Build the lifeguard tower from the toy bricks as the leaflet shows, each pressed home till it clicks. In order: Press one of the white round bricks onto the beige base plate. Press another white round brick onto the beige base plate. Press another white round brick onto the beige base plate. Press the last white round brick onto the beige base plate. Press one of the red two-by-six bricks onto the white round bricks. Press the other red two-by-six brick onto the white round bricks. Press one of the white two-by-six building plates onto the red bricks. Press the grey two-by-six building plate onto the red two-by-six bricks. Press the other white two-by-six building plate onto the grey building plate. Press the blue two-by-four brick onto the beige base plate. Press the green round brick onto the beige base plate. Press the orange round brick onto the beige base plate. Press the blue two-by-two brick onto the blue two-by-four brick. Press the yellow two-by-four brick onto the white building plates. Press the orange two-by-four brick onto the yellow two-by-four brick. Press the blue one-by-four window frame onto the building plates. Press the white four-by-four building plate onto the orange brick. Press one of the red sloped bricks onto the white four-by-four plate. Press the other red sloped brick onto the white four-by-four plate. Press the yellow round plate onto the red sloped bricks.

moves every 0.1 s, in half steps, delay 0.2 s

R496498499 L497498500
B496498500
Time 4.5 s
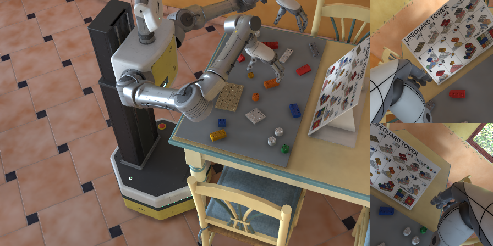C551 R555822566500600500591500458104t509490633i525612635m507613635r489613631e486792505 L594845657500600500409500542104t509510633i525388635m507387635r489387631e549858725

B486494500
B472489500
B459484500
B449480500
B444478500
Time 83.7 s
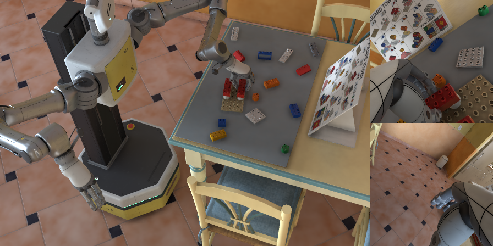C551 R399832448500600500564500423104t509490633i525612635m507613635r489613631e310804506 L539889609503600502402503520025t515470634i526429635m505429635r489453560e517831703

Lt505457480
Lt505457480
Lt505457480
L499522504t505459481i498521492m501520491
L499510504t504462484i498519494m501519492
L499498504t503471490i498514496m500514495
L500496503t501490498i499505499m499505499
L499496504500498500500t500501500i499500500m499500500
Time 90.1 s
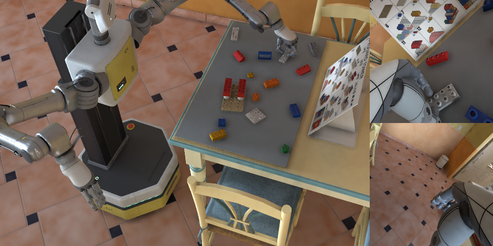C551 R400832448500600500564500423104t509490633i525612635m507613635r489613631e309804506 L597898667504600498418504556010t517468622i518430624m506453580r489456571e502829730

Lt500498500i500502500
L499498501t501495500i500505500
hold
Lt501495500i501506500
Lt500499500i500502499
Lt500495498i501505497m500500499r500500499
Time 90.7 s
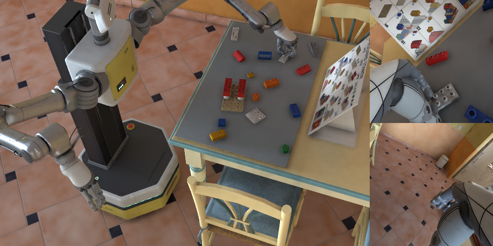C551 R400832448500600500564500423104t509490633i525612635m507613635r489613631e309804506 L597898667504600498418504556005t517465622i518434624m507453580r489456571e502829730

Lt500492497i501508496m500500496r500500497
Lt500493498i501507497
Lm500500497r500500497
Lt500492498i501508497m500500497r500500497
Lt500492498m500500497r500500497
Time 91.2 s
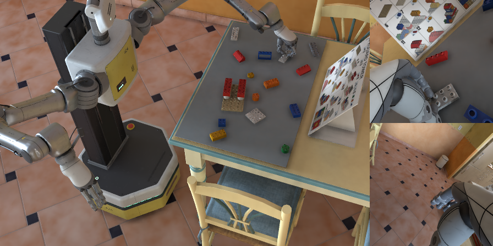C551 R400832448500600500564500423104t509490633i525612635m507613635r489613631e309804506 L597898667504600498418504556005t517465622i518434624m507453576r489456568e502829730

hold
Lt501492497m500500497r500499497
Lt501492497i502509496m500500497r500499497
L499494501t501491497m500500497
L499488501t501491497m500500497r500499498
L499480501t501491497m500499497r500499498
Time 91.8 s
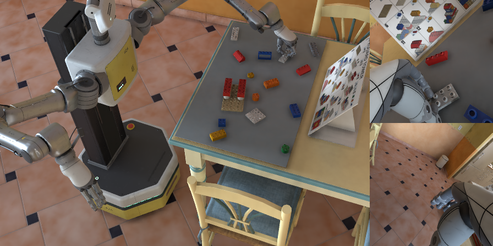C551 R400832448500600500564500423104t509490633i525612635m507613635r489613631e309804506 L597898667504600498418504557005t517465623i518434624m507453572r489455563e502829730

L499478501t501493497i501508496
L499472501t500495498i500505497r500499499
L497466500t500495498m500500501r500500501
L499456499t500495498i501505498m500500502
L500452500t500495498
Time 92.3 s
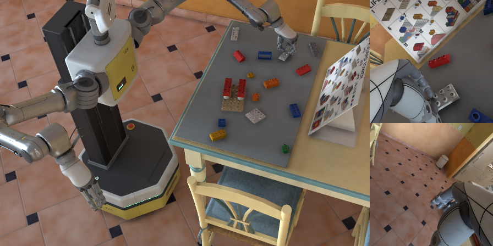C551 R400832448500600500564500423104t509490633i525612635m507613635r489613631e309804506 L597894667504600498418504557005t517465622i518434624m507452568r489454561e502828730

L499466501
Li501506498
Lt500494498
Lt500494498m500500499
L496498499499502501500t500494498i501506497r500499499
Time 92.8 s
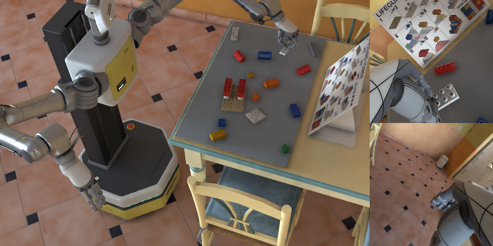C551 R400832448500600500564500423104t509490633i525612635m507613635r489613631e309804506 L597886667504600498418505556005t517465622i518434624m507452570r489454562e501825730

L475496480499510501500t500494498e496490501
L451492456500522500500t500493498i501507497m500500499
L428490436500532500500t500493498
L418488426500538500500t500492498i501508497
L415488423500540500500t501491497i502509496
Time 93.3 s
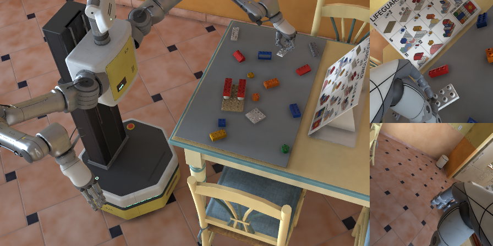C551 R400832448500600500564500423104t509490633i525612635m507613635r489613631e309805506 L593885663503600497422504562005t517465622i518434624m507452569r489453561e500823731

L414488422499542501500t501490497i502510496
L414488422499542501500t501490496i502510495e506494492
L413488421499540501500t501490496e509494489
L414490419499540501500t501490496e514494480
L414490419499542501500t501490496
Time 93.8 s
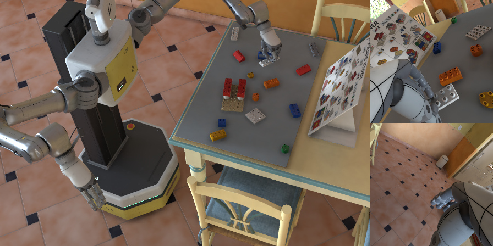C551 R400832448500600500564500423104t509490633i525612635m507613635r489613631e309805506 L571883643503600496448505586005t517465623i519434624m507452568r489453561e499822732

L414492422499542501500t501490496
L414496422499540501500t501490497
L414498422499540501500t501490497
L415498423499540501500t501490497
L424498429499538501500t501490496e528504458
